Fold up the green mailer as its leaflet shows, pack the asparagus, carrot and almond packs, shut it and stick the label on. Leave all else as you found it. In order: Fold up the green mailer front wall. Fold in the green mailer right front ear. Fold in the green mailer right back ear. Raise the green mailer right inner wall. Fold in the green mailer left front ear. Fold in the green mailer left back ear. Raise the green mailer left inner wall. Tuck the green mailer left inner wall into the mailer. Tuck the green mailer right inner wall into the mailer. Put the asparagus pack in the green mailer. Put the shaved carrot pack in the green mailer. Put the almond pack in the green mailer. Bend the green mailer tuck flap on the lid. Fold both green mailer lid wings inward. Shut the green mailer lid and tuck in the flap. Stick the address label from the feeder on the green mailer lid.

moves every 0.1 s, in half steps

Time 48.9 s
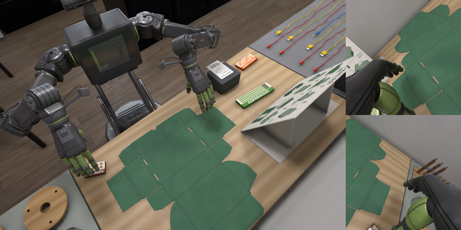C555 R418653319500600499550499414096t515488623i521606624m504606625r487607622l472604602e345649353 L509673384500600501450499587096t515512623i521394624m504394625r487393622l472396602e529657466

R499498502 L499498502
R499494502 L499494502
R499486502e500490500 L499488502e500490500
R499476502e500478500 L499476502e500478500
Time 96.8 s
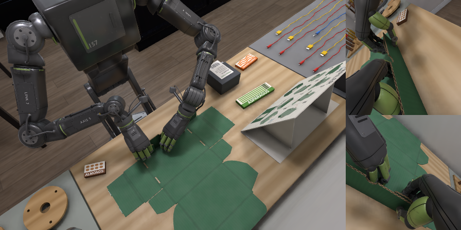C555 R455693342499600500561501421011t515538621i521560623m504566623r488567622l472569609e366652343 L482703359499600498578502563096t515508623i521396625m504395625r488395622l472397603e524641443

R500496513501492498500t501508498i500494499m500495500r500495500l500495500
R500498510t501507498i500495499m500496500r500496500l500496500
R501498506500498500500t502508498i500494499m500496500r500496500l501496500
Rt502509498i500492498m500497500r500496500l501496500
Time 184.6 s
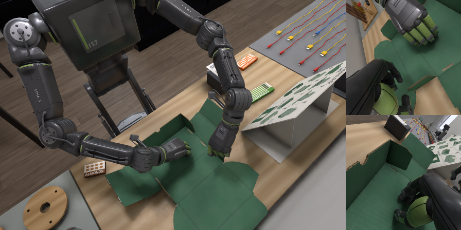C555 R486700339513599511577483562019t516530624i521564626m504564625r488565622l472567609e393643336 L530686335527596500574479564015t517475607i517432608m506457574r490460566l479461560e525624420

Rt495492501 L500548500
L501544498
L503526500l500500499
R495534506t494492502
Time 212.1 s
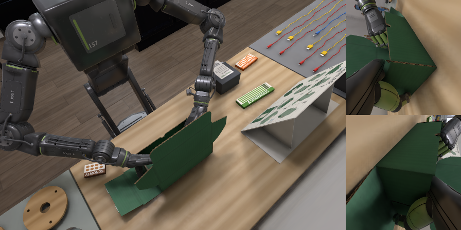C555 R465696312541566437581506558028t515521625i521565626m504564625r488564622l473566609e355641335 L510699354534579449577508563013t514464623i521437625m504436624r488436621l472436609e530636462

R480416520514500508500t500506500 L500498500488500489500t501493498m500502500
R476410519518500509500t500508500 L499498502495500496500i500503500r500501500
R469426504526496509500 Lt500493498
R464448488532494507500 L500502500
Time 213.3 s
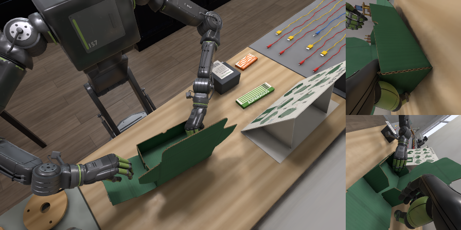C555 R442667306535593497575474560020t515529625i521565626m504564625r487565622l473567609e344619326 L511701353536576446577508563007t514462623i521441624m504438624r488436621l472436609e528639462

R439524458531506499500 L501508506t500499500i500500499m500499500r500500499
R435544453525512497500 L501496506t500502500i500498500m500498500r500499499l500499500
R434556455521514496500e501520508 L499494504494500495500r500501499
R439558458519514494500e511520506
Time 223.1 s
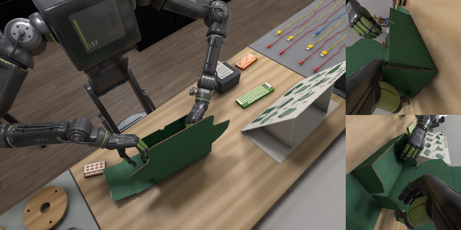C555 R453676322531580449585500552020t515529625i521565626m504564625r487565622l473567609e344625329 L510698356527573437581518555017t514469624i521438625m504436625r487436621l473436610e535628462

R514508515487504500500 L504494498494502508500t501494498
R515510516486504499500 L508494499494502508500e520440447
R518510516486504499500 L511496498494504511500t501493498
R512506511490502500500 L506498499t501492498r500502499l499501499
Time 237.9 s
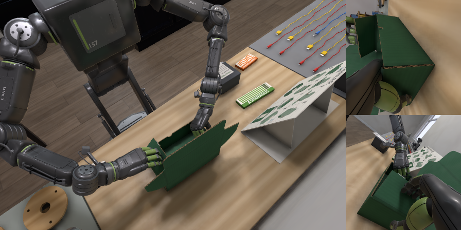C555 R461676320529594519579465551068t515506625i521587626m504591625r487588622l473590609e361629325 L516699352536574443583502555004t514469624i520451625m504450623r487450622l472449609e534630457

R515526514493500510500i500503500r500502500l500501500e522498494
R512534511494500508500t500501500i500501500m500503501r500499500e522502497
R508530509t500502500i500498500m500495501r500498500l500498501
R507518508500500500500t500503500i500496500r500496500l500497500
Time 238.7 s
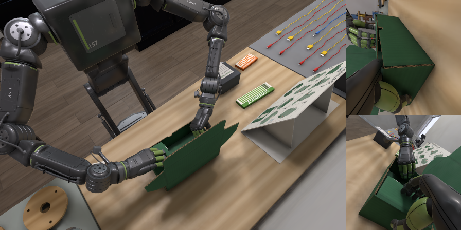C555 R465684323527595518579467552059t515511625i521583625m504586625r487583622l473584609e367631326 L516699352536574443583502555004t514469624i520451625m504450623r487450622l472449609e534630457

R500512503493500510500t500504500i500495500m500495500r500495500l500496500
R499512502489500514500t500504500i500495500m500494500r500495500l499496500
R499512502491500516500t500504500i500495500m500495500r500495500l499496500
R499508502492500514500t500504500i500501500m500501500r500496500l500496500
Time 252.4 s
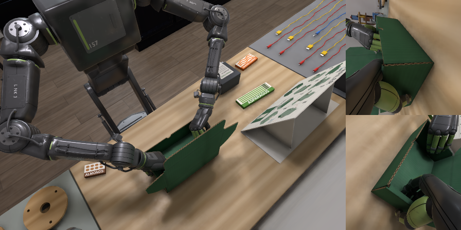C555 R465697319491597477582520554029t515532623i521576626m504576625r488574621l472571609e379623321 L516699351536574443584502555004t514469624i520450625m505449624r487450622l472450609e534630457

R495502496499496504500
R498502493498494506500
R496502492502496497500r499500500
R492502494510498487500
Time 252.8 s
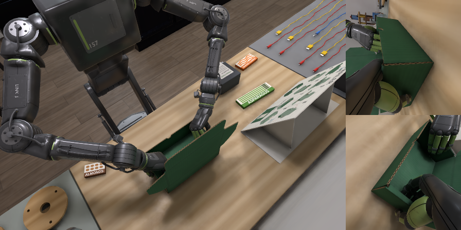C555 R465698318492597477580520556029t515532623i521576626m504576625r488574621l472571609e380624321 L516699351536574443584502555004t514469624i520450625m505449624r487450622l472450609e534630457

R488502496513500482500
R490502497513500482500
R491500496513500482500
R494498495513500482500
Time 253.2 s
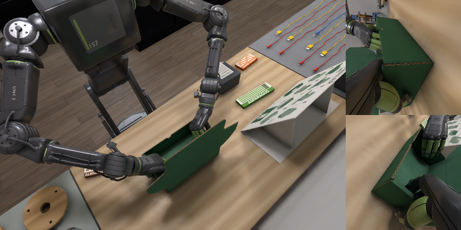C555 R465698318505599487581504558029t515532623i521575626m504576625r487574621l472571609e374627323 L516699351536574443584502555004t514469624i520450625m505449624r487450622l472450609e534630457

R494498495512500481500t500502500i500493499
R492498497512500481500t500503500i500492499m500497500
R494498498508502489500t500504499i500492499m500497499
Rt500504499i500491499m500496499l500499500
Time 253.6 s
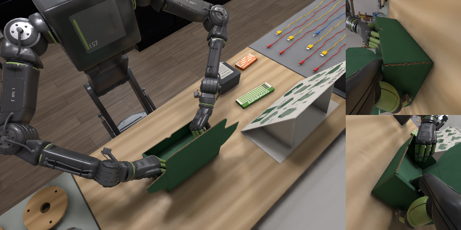C555 R465698318516598494581490558026t515534623i521574626m504575625r487574621l472571609e370631325 L516699351536574443584502555004t514469624i520450625m505450623r487450622l472451609e534630457

Rt501506498i500490498m500496499l500498500
Rt501506498i500490498r501499500
Rt501508498i500489498m500496499l500499500
Rt501508498r500498500
Rt501510497i500488498m500495499l500499500
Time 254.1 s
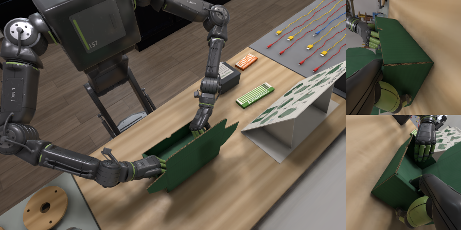C555 R465698318517598495581489557024t516535623i521573626m504574625r488574621l472571609e370631325 L516699351536574443584502555004t514469624i520450625m505450623r487450622l472451609e534630457

Rt501511497
Rt501512496i499487497m500494499r500498500
Rt501513496i499486497
Rt502514495i499485497m500494499r500497500l500498500
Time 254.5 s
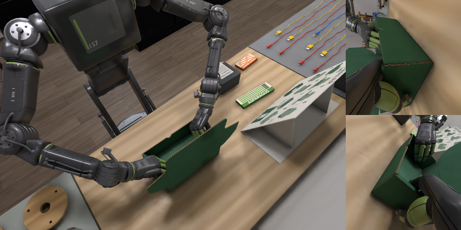C555 R465698318517598495581490557023t515535623i521573626m504573625r487573621l472571609e370631325 L516699351536574443584502555004t514469624i520450625m505450623r487450622l472451609e534630457

Rt502515494m500494498
Rt502517493i500485496m500493498r500497499
hold
Rt502518493i500484496r500497499l501498500
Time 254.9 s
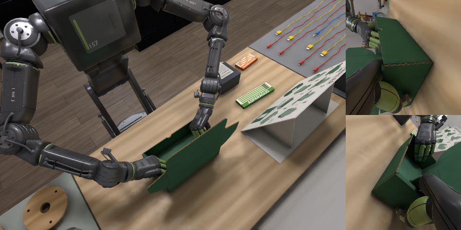C555 R465698318517598494581490558019t516537622i521570625m504571625r487571621l472569609e370631325 L516699352536574443583502555004t514469624i520450625m505450623r487450622l472451609e534630457

R498498499498500503500 L502500501
R501498498492498511500t502519492m500494499l500498500 L502504501
R504498498488498516500t502521492i499484496 L500508503
R505500496487498518500t502522490i499483495m500494498r500498500l500498500e532476487 L500512503
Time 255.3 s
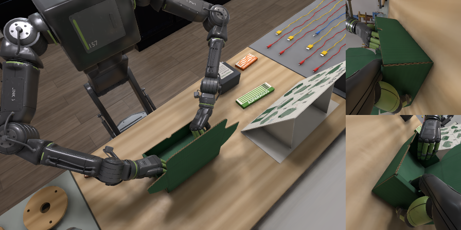C555 R465698318510599489581498559018t516537622i521570625m504570625r487570621l473568609e373629324 L516699351536574443583502555004t514469624i520451625m505450623r488451622l472451609e534630457

R504500495489498514500t502524489i499482495m500493498 L500514503
R498498493 L502514504t499472489i499516492m500505497r501506497l504504498
R492498494500500500500t502525488r500498500l500498500
R490496493
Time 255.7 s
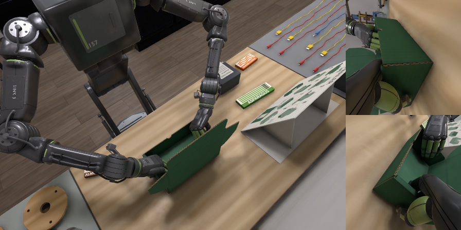C555 R465698317505599486580505559013t516540622i520568625m504568624r487568621l473566609e376626322 L516699351536574443583502555004t514469624i521451625m504450623r487451622l472451609e534630456

R490496490501502498500t502521489i500483495r501498500 Li498514493l503503499
R490496490t502519490i500483495m501494499r501497500l500498499
R492496494501500498500t502516493l500497499
Rt502514494i500484495m500494499 Li498516493
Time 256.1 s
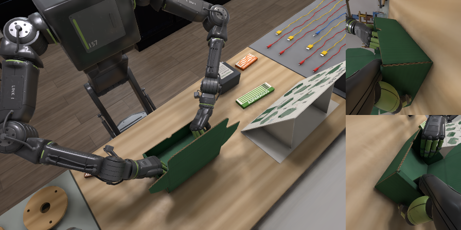C555 R464698316506599487580503559005t516546620i520565624m504566624r488566621l473565609e374626322 L516699351536574443583502555004t513469624i520450625m504450623r487451622l472451609e534630456

Rr500497500
Rt502515493i500483495
Rm500494498r500497499 Li497513494m500505498
Rt501516492r500496499
Ri499482494m500493498
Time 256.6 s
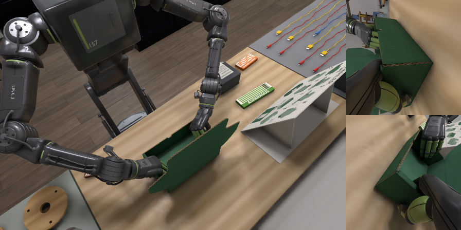C555 R464698316506599487580503560004t516546620i521564625m504565624r488565621l473565609e374626322 L516699351536574443583503555004t513469624i524451625m503450623r487451622l472451609e534630456

Rr500497499
Rl501497500
R496498495500502497500t500510496i500486496m501496499l501498500 Lt500476491i496509496m501503498r501505498
R501498496497500490500t500504499i500490498m501498500r500498500l501499500 L501510506t500478493i497508497r501504498
R505496496494500485500t499499500i500493498m500499500r500499500l500499500 L499506504t500480494i497510496m501502499
R508496499493500482500t499497501i499495499m500501500 L499502504t500482495i498512495
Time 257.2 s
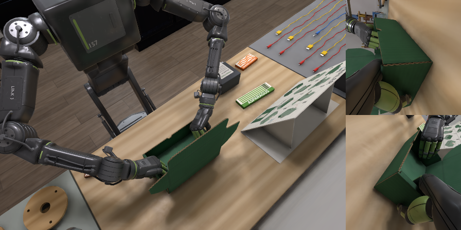C555 R464698316511598485580500560006t516543622i521563625m504565625r488565621l473564609e372627323 L516699351536574443583502555004t514469624i522450626m504449623r487451622l472451609e534630456

R508496499493500482500t498496501i499498499 L499502504t500483495i498510495m500502499
R506494499492502481500t499497501i499500500m500501500 Lr500503498
R502494501488504479500i500501500 Li499510495
R500494500487504475500t501499500i500499500 Lt501484495l502501499
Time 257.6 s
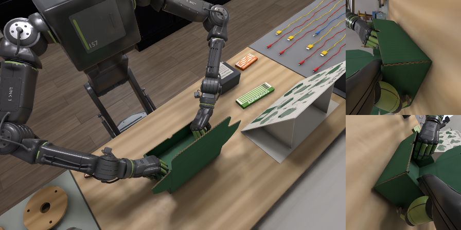C555 R466697315525594478580493559011t515538623i520562625m504565625r488564621l473565609e367630324 L517699351536574444583502556005t514469625i521449625m504450623r487451621l473452609e534630457

R501492498485504471500t501500500 Lr501502499
R501492498485504471500l499499500
R501494498485504471500t500502500
R501494498485506471500 Ll501501499
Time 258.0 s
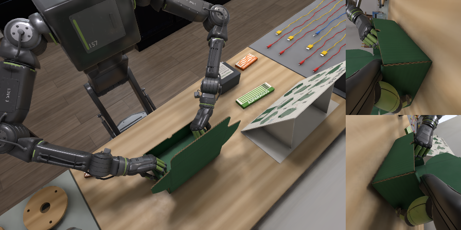C555 R468696314543584467579482559012t516536624i520561625m504565625r488564621l473566610e359634328 L516699351536574443583502555005t514469624i521449625m504449623r487451621l473452609e534629457

R501494498486506472500 Lt501485496
R501496498488504476500t500502499i500501500r500501500
R501498498492502484500t500506498i500499500m500499500r500500501
R500498500496502492500t500513496i500496499m500498500r500499500
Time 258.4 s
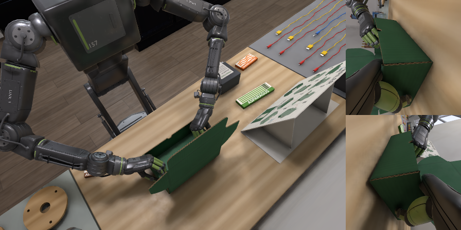C555 R468695313555573459577474558014t516535624i520561625m504565625r488565621l474567610e355641334 L516699351536574443583502555005t514469625i521450625m504449623r487450621l473451608e534630457

R499500502t501516494i500494498m500497499
R500500503i500495498m500497499r500497499 L499502504
R500502503t501515495i500496499r500498499 Lr500502499l501501500
R500508503
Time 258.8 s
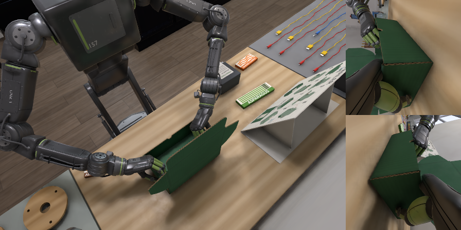C555 R468696313555573459578474558008t516537623i521558624m504562624r488564621l474568610e355641335 L516699351536574443583502555005t513469625i521450625m504449623r487450622l473451609e534630457

R499514504
R499518504m500499500
R499522504
Rt501515495
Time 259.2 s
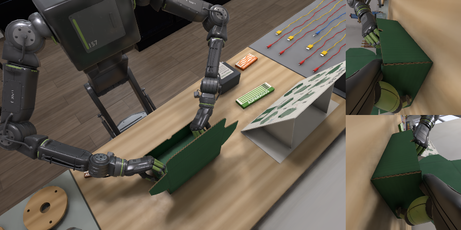C555 R469697313555573459578473557007t516538624i521558624m504562624r488565621l474568610e356643336 L516699352536574444583502556005t514470625i521450625m504449623r487450622l473450609e534630456

Rl499496499
Rr500498500 Lm500502499l500502499
Rl499496499
Rl499497500
Rl499498500
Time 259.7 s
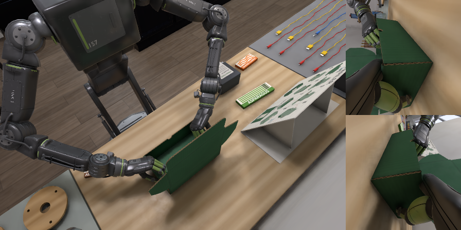C555 R468697313555573460578473557007t515539624i521558624m504562624r487565622l474569610e356643336 L516699352536574444583502556005t514470625i521450625m504449623r487450622l472451609e534630456

hold
hold
R499512504494498498500t501508497i500498499r500498500l499499500 L502498501497498500500t501491498i500505498m500501500r500501500l500501500
R499506504493498500500t500501500i500499500m500499500r500499500l500499500 L506496502497496500500t500499500i500501500m500501500r500501500l500501500
R499500504493498500500t500498500i500502500m500502500r500502500l500502500e498494496 L509492504496496502500t500502500i500498500m500498500r500498500l499498500
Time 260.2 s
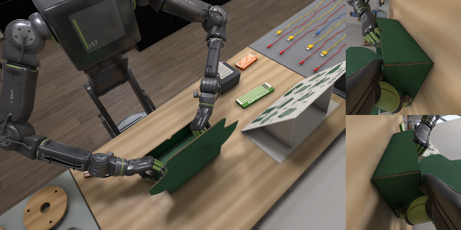C555 R468697313554574459578475558008t515538624i521559624m504562624r487566622l474570610e356642335 L516699352537574444582502557006t514470625i521449626m504449624r486449622l472450609e533631457

R499494504t500496500i500504500m500504500r500504500l500504500 L512490504496494502500t500504500i500495500m500496500r500496500l500497500
R499490504494500498500t500489500i500508500m500509500r500508499l500506500 L512490504497494500500t500509499i500487499m500490500r500488499l499491499
R498484506494498501500t500488500i500510500m500510500l499506500 L508486506499494502500t501509500i500483500m500482501r500484499l500477500
R500462507501496508500t500491501i500510501m500506501l498502500 L502458504504498508500t501503500m500486501r501488499l501480499
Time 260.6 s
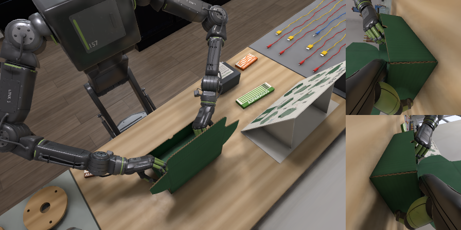C555 R469695313553574458578478559028t515528624i521568625m504572624r487573621l474576610e356638332 L519696352538575446579504561029t514478624i521435625m504435625r486436621l472434610e533632460

R501440508507496518500i500504501m500499501r500498500l498497500 L497430508512500517500t501498500i500494501m500493501r501491500l500489499e524454498
R499424502509496524500i500499501 L502410511519498522500t501508500i500487500m500487500r501488500l501487499
R490422497512496527500t500499500i500497500e509438469 L508408519520494523500t500521500i500477500m500480501r501481501l500483500
R466442479508498519500e489450482 L524428531513482520500t500521500l501483500
